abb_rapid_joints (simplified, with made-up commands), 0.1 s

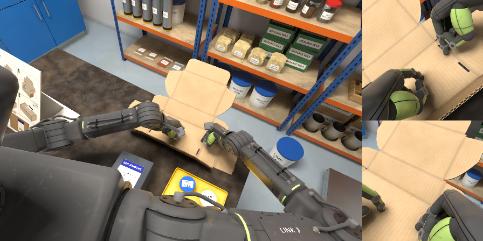R joints 27 74 -55 110 57 -33 57, 433 -286 15, -4 44 -90, 99 -10 -9, 0, tips 21 44 80, 17 47 124, 6 44 74, -10 40 66, -22 39 60. L joints 44 -5 -68 87 24 -85 51, 398 -159 22, -21 -4 -98, -89 41 18, 0, tips 32 -78 94, 30 -109 121, 5 -40 64, -10 -37 59, -22 -37 54. Torso joints 424. Base. Camera 9 -214 702, 59 4 -81, 17 -98 7
T_ROB_R: MoveAbsJ [27.5,73.5,-54.7,110.2,56.7,-32.6,57.1], v10, fine, tool0;
T_ROB_R: g_MoveTo 0.0;
T_ROB_R: Set_thumb [20.7,44.0,80.3];
T_ROB_R: Set_index [17.4,47.2,124.4];
T_ROB_R: Set_middle [5.8,43.5,74.5];
T_ROB_R: Set_ring [-9.9,40.5,65.9];
T_ROB_R: Set_little [-22.4,38.7,60.1];
T_ROB_L: MoveAbsJ [44.0,-4.5,-67.6,87.4,24.0,-84.6,51.2], v10, fine, tool0;
T_ROB_L: g_MoveTo 0.0;
T_ROB_L: Set_thumb [32.3,-77.8,94.3];
T_ROB_L: Set_index [30.0,-108.8,121.3];
T_ROB_L: Set_middle [5.4,-39.8,63.7];
T_ROB_L: Set_ring [-9.7,-37.3,58.8];
T_ROB_L: Set_little [-21.7,-37.3,54.1];
Set_torso [423.5];
Set_base [0.0,0.0,0.0];

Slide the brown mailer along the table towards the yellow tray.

T_ROB_R: MoveAbsJ [26.7,75.5,-55.3,109.3,59.1,-30.6,55.1], v150, fine, tool0;
T_ROB_R: Set_thumb [21.1,43.7,80.8];
T_ROB_R: Set_index [15.3,52.7,125.5];
T_ROB_R: Set_middle [5.8,43.5,74.4];
T_ROB_R: Set_ring [-10.1,40.3,66.3];
T_ROB_R: Set_little [-22.4,39.1,60.7];
T_ROB_L: MoveAbsJ [46.0,-5.9,-70.3,85.0,26.3,-84.0,53.5], v150, fine, tool0;
T_ROB_L: Set_thumb [33.0,-77.7,94.9];
T_ROB_L: Set_index [28.0,-104.8,122.3];
T_ROB_L: Set_middle [5.4,-39.8,63.6];
T_ROB_L: Set_ring [-9.5,-37.2,59.3];
T_ROB_L: Set_little [-21.5,-37.4,54.0];
Set_torso [422.6];
Set_base [0.0,0.1,0.0];
